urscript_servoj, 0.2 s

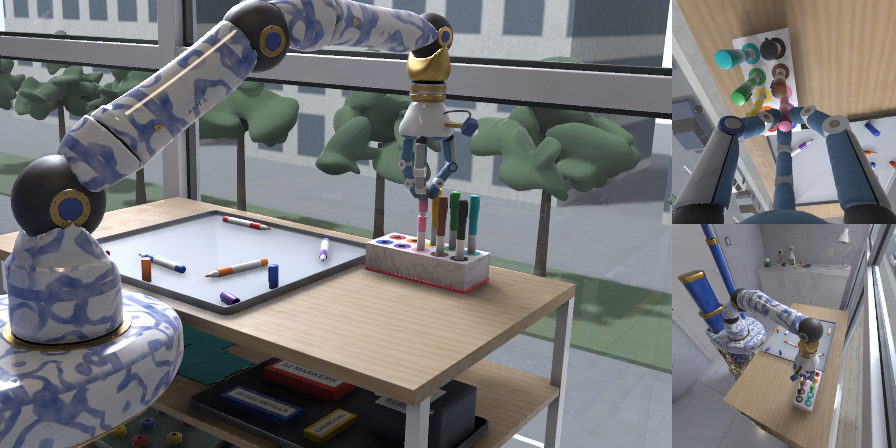R joints 13 48 8 49 -7 84 -155, 649 -104 936, -1 -2 -100, -85 53 -1, 10, tips 0 -12 146, 13 7 147, -11 7 146. Torso joints 428. Base. Camera -383 -937 1222, 68 69 -25, 71 -70 2
servoj([0.2206, 0.8348, 0.1320, 0.8535, -0.1235, 1.4620, -2.7016])
rq_move(236)
set_thumb([0.000, -0.012, 0.146])
set_index([0.013, 0.007, 0.147])
set_middle([-0.011, 0.007, 0.146])
set_torso([0.428])
set_base([0.000, 0.000, 0.0000])

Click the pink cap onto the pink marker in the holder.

servoj([0.2227, 0.8324, 0.1329, 0.8867, -0.1242, 1.4304, -2.6994])
rq_move(255)
set_thumb([0.000, -0.002, 0.142])
set_index([0.002, -0.003, 0.140])
set_middle([0.000, 0.001, 0.140])
